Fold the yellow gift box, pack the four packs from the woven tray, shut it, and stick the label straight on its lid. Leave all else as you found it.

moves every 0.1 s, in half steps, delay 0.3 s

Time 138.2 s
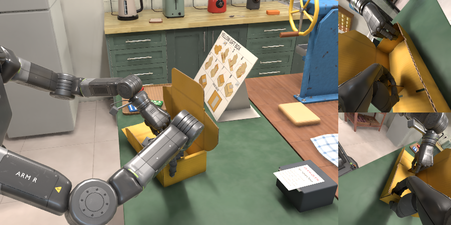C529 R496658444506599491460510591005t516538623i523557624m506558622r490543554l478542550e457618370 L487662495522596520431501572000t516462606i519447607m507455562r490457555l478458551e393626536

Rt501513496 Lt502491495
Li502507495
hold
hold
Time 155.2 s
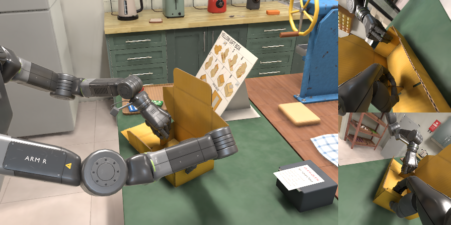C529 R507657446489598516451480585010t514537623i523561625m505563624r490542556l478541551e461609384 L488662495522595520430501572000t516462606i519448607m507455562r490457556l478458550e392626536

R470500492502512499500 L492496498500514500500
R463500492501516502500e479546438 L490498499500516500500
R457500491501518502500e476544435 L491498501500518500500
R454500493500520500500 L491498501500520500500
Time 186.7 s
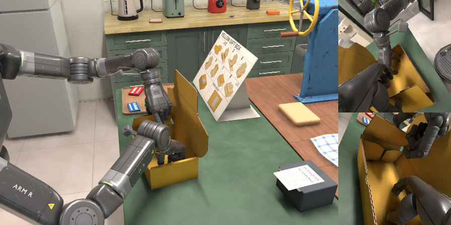C529 R493667460500600501544499590048t514513624i524576625m506575625r490541563l479539557e447632371 L482641486494598518459481589038t515493609i516424608m506457573r490460563l479461558e412609533

Rr500500501 L492470526471500490500t501496500
L490464534464498486500t499495501
L490464534461500486500t499495501
L491464531462500487500
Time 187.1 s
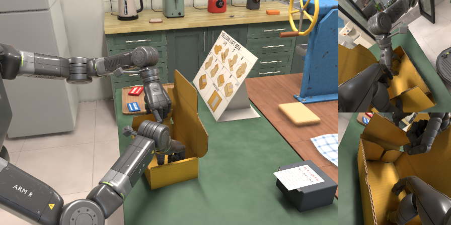C529 R493667460500600501544499590048t514513624i524577625m506575625r490540564l479539558e447632371 L482638487496599510459489590038t516493609i516424608m506456574r490460565l479461559e411610534

Rt501505500r500500499 L491468531465496488500
L487476533474486488500t500498499
L480486537486474488500t501497497
L475494545489468490500t501496497
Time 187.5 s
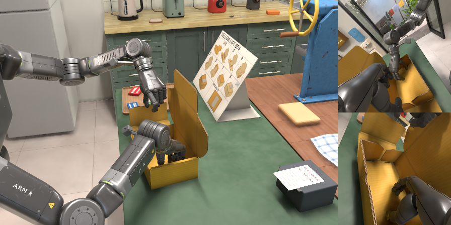C529 R493667460500600500544500590048t514513624i524577625m506575625r490541564l479539558e447632371 L480630493507598483459518589032t515487610i516424608m506456574r490460566l479461559e401613540

L475498548489466490500e414502532
L475500548489468490500
L473500549489468490500
Rt501504500 L473502549489466490500
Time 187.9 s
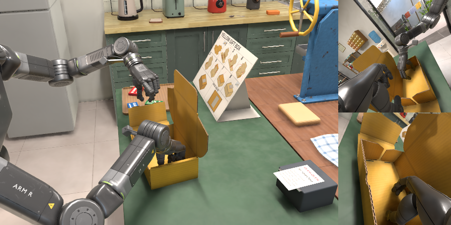C529 R493667460500600501544500590048t514513624i524577625m506575625r490541564l479539558e447632371 L475628502519595474445533577029t516484607i516424608m506456574r490460566l479461559e387616547

L474500550489466490500
L474500550489468490500
Rt501505500 L477500544491470489500
Rt501506500m500502500l500500499 L489500525
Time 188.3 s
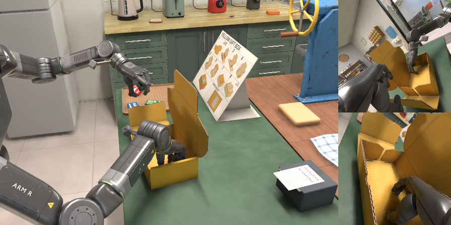C529 R493667460500600501544500590048t514513624i524577625m506575625r490541563l479539558e447631371 L470627512534590473431543558028t516483607i516424608m506456574r490460566l479461559e368616552

Ri500499500r500500499 L500500507499494498500
hold
hold
Rt501507500m500500501r500501498l501501499
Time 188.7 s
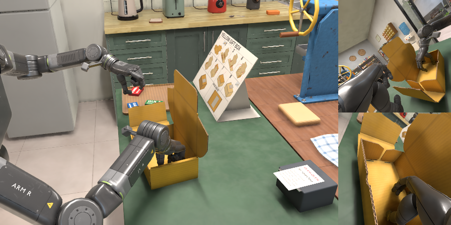C529 R493667460500600501544499590048t514513624i524577625m506576625r490540563l478539557e447631370 L466627520543586475426550544028t516483607i516424608m506456574r490460566l479461559e354612554

Rt502509500i500498500m500499500l501501498
Rr500501498 Lt500500501i500498502m500500501
Rr500500498l500500498 Lt501505509i500492511m499499514
Lt502514516i503481517m499485536
Lt500524515i504476513m500453547
Lt498523507i506484505m501442534
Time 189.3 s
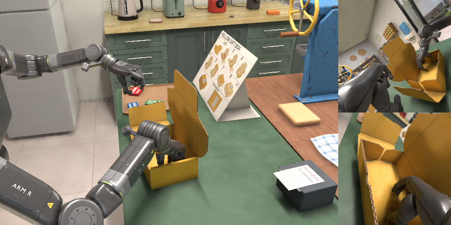C529 R493667460500600501544499590048t514513624i524577625m506576624r490541561l479540555e447631371 L466627520543587475425550544028t516483607i516423608m506456574r490460566l479461559e354612554

Lt498515500m501459513
Lt498506498i504497499m501477501
hold
Lm500495500
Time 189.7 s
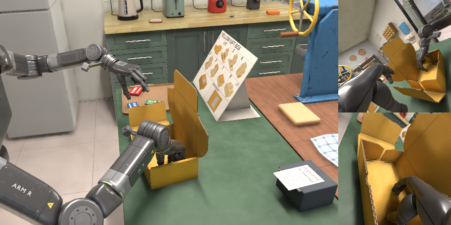C529 R493667460500600501544499590048t514513624i524577625m506576624r490541560l478540554e447631371 L466627520543587475425550544085t517506625i520397625m505416624r490460566l479461559e354612554

Rt502508500r500501499
Rt501507500m500501500r500501500 Lt500498501i500501501
Ri500499500 L503506501t500488502i500510502m500506500
Rr500500501l500500501 L500514504t500483501i500516501m500512499
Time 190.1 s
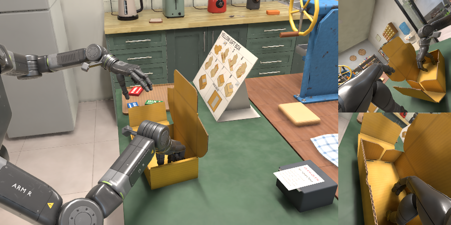C529 R493667460500600501544499590048t514513624i524577625m506576624r490541559l478540554e447631371 L466627520543587475425550544096t515512623i524395624m506394626r490460566l479461559e354612554

L500520507m500511500
Rt502508500 L500522507499500498500t500490500i500509500m500512500
Ri500498500m500499500 L500522507t500489500i500510500m500512500
Rl501500499 L499522505t500493500i500511500m500512500
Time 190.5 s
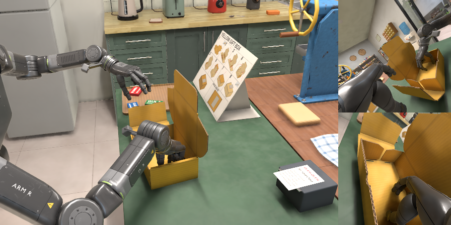C529 R493667460500600501544500590049t514513624i524577625m506576624r490542560l478540554e447631371 L465629521543587475425550544078t515498625i524408626m506403625r490460566l479461559e353613554

Rr500500499 L499522505t500495500i500504500m500510500
L499522505t500497500i500503500m500505500
L500520507499500498500t500496500i500503500m500501500
Rt502507500m500501500 L500520507t501484498i499510499m500506499r500499498l500499499
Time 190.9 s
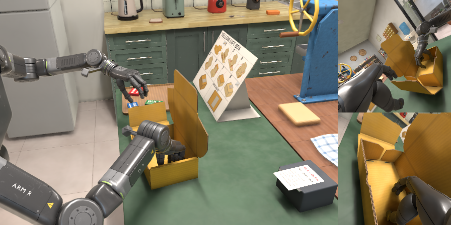C529 R493667460500600501544500590048t514513624i524577625m506575624r490542560l479540554e447631371 L464633522544586474426551543055t515488624i524420626m506417625r490460566l479461559e351615553

Ri500499500r500500501l500500501 L500522507t500497500i500502500m500502500r500499500l500499500
Rm500501501 L500522507t500503500i500498500l500500501
L500522507500502500500
L499520505499502498500m500499500e494508494
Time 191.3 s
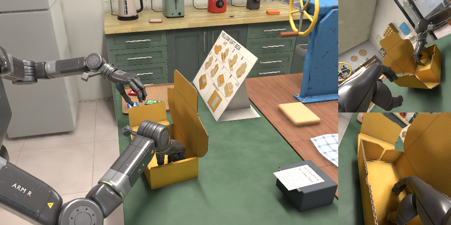C529 R493667460500600501544500590048t514513624i524577625m506576624r490542559l479540554e447631371 L463638524545585474426552543039t515478624i523426625m506423625r490460565l479461559e349617552

L501520502
L503518498
L507516491
L508514486
